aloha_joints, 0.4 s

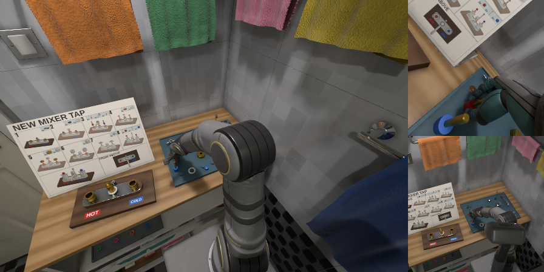R joints 18 13 20 124 -23 7 19, 494 26 28, 0 0 -100, 100 6 0, 13, tips 13 24 104, 20 49 105, 4 49 105. Torso joints 467. Base. Camera 13 122 624, 65 -32 -69, -45 -90 0
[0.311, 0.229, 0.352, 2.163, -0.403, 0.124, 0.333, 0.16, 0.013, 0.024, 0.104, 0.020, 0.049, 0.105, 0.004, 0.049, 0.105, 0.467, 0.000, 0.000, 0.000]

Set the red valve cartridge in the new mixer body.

[0.447, 0.155, 0.623, 2.103, -0.241, 0.270, 0.163, 0.00, 0.015, 0.041, 0.098, 0.018, 0.040, 0.101, 0.004, 0.041, 0.101, 0.467, 0.000, 0.000, 0.000]
